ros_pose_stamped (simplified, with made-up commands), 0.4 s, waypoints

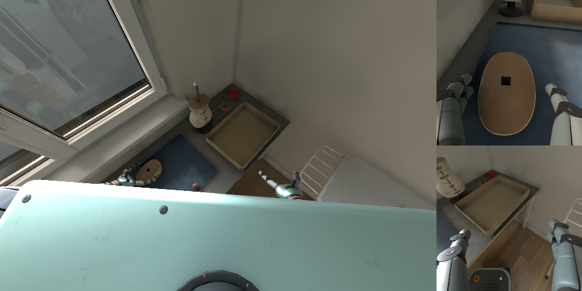R 301 -240 273, 77 3 -63, 3 -100 -1, 126, tips 0 -75 146, 12 74 147, -12 74 147. L 318 442 58, 63 -44 -64, -58 -82 0, 125, tips 0 72 146, 12 -71 146, -12 -70 147. Base. Head 4 64. Camera 112 6 897, 44 3 -90, 7 -100 0
right_pose: {position: {x: 0.3010, y: -0.2401, z: 0.2732}, orientation: {x: -0.903, y: -0.011, z: -0.429, w: 0.012}}
right_gripper: {position: 0.1261}
right_thumb: {thumb_x: 0.0000, thumb_y: -0.0749, thumb_z: 0.1456}
right_index: {index_x: 0.0115, index_y: 0.0737, index_z: 0.1467}
right_middle: {middle_x: -0.0115, middle_y: 0.0737, middle_z: 0.1467}
left_pose: {position: {x: 0.3183, y: 0.4421, z: 0.0582}, orientation: {x: 0.863, y: -0.275, z: 0.403, w: 0.129}}
left_gripper: {position: 0.1249}
left_thumb: {thumb_x: 0.0000, thumb_y: 0.0715, thumb_z: 0.1456}
left_index: {index_x: 0.0115, index_y: -0.0705, index_z: 0.1462}
left_middle: {middle_x: -0.0115, middle_y: -0.0704, middle_z: 0.1465}
base: {forward: 0.0000, left: 0.0000, turn_left: 0.000}
head: {pan: 0.074, tilt: 1.111}

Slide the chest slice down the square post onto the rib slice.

right_pose: {position: {x: 0.3011, y: -0.2401, z: 0.2731}, orientation: {x: -0.903, y: -0.011, z: -0.429, w: 0.012}}
right_index: {index_x: 0.0115, index_y: 0.0736, index_z: 0.1468}
right_middle: {middle_x: -0.0115, middle_y: 0.0736, middle_z: 0.1468}
left_pose: {position: {x: 0.3294, y: 0.4340, z: 0.0347}, orientation: {x: 0.864, y: -0.275, z: 0.401, w: 0.128}}
left_gripper: {position: 0.1253}
left_thumb: {thumb_x: 0.0000, thumb_y: 0.0719, thumb_z: 0.1450}
left_index: {index_x: 0.0115, index_y: -0.0706, index_z: 0.1462}
left_middle: {middle_x: -0.0115, middle_y: -0.0701, middle_z: 0.1472}
base: {forward: -0.0001, left: 0.0001, turn_left: 0.000}
